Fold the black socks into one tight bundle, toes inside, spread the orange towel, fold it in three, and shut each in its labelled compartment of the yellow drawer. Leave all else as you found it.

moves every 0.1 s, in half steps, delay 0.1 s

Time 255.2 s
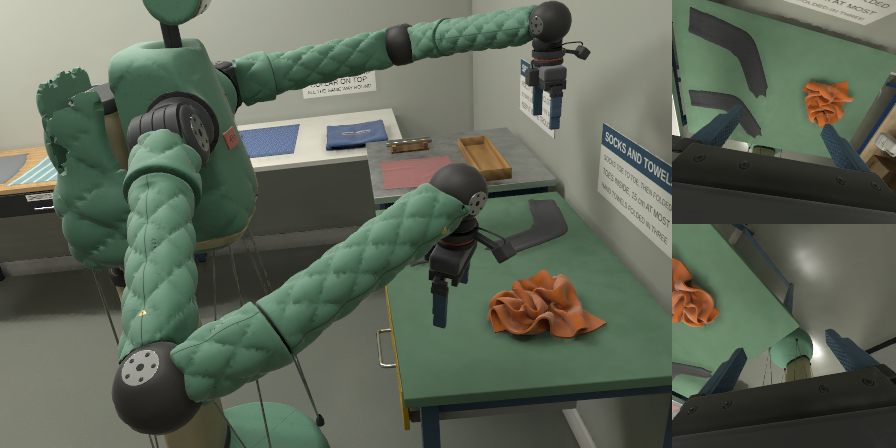C525 R532641458496599515452511413110e423621398 L609603575500600500499500400110e537565679

R516498555500502500500e551518516
R514498555498502500500e553516516
R514496553498502500500e553512516
R512494551498502500500e551510516
R512492551498502500500e551508516
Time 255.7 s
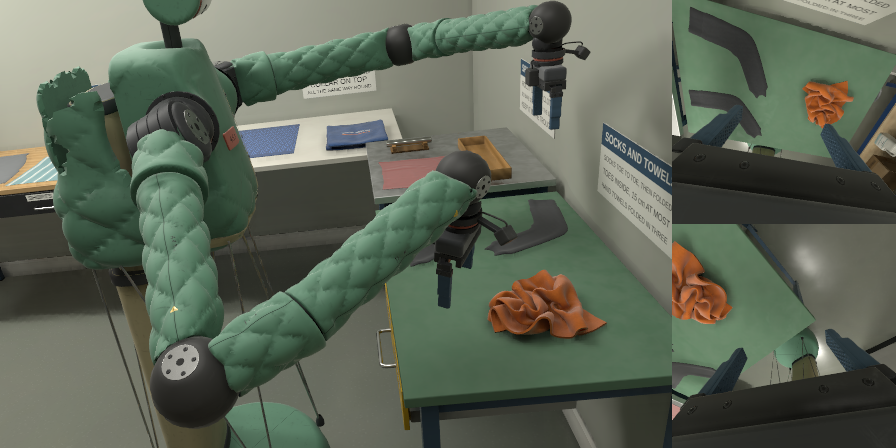C525 R536641470495599514450510414110e435622400 L609603576500600500499500400110e537565679

R510492550498502500500e553506518
R510492548498502498500e547504516
R508490544496502498500e547502516
R508490542e545500516
R506490542496502500500e547498516
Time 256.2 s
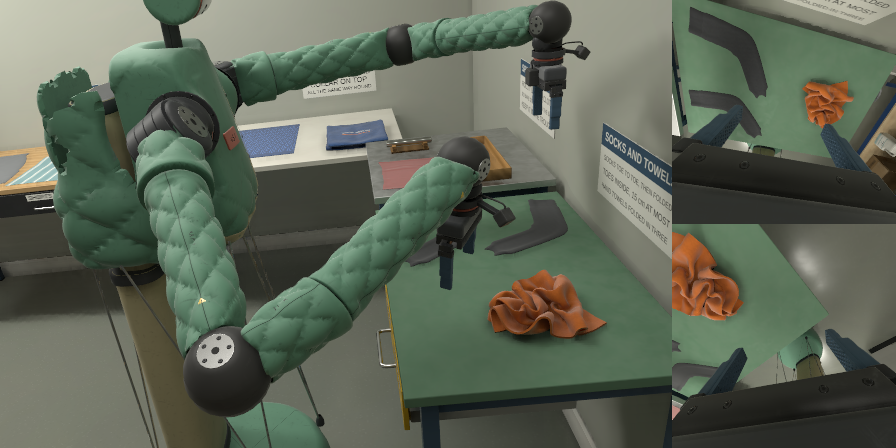C525 R540640482496599512449508414110e445621403 L609603576500600500499500400110e537565679

R506490542e545498516
R504490538496502498500e541498516
R505488536496502498500e539494514
R503490534496502498500e537494514
R503490532496500498500e537498516
